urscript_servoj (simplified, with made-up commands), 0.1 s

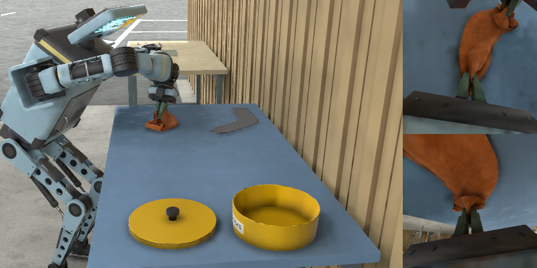R joints 142 -7 -111 80 110 -105 -5, 465 -13 49, -6 -55 -83, 100 -9 -1, 7. L joints 119 69 -90 137 79 -54 9, 426 174 18, 27 -50 -83, -88 -47 0, 8. Torso joints 285. Base. Camera 1099 -1744 642, -23 91 -34, 97 25 1
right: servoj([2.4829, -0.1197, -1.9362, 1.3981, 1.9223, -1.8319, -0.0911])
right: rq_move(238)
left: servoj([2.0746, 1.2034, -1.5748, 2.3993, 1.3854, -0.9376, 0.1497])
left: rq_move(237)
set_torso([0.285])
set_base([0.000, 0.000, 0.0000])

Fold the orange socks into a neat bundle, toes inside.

right: servoj([2.4657, -0.1671, -1.9571, 1.3498, 1.9142, -1.8495, -0.0979])
right: rq_move(226)
left: servoj([2.0735, 1.2005, -1.5769, 2.3979, 1.3860, -0.9400, 0.1502])
left: rq_move(244)
set_torso([0.284])
set_base([0.000, 0.000, 0.0001])
